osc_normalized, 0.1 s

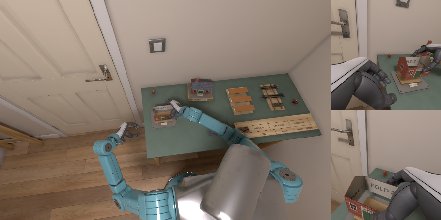R 548 142 102, 0 57 -82, 100 1 1, 72, tips 15 6 124, 21 93 126, 4 93 125. L 443 321 123, -1 -74 -67, -99 -6 8, 25, tips 15 -27 124, 21 -67 125, 4 -66 125. Base. Camera 130 224 1026, 42 -8 -90, -14 -99 2

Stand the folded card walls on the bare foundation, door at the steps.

[0.021, 0.010, -0.049, -0.022, 0.040, -0.013, -0.18, 0.000, 0.000, 0.000, 0.000, 0.000, 0.000, 0.000, 0.000, 0.000, 0.000, 0.000, 0.000, 0.000, 0.000, 0.000, 0.49, 0.000, 0.000, 0.000, 0.000, 0.000, 0.000, 0.000, 0.000, 0.000, 0.000, 0.000, 0.000]
